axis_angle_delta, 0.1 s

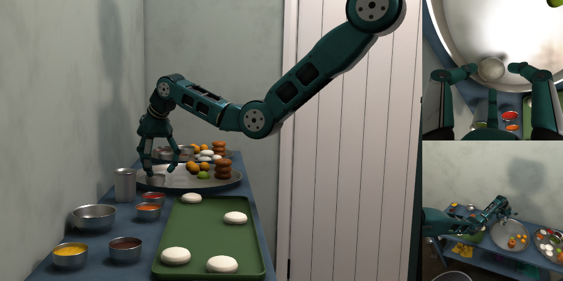R 593 -250 56, 0 0 -100, -78 62 -1, 64, tips 0 -40 152, 35 20 153, -35 20 153. Base. Camera 343 953 323, 8 -99 -15, -100 -8 1

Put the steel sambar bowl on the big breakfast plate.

position: -1.0 3.1 1.7; rotation: 0.00 0.00 -1.00 1.5; gripper: 6.5; thumb: 0.0 0.0 0.0; index: 0.0 0.0 0.0; middle: 0.0 0.0 0.0
base: 0.0 0.0 0.0
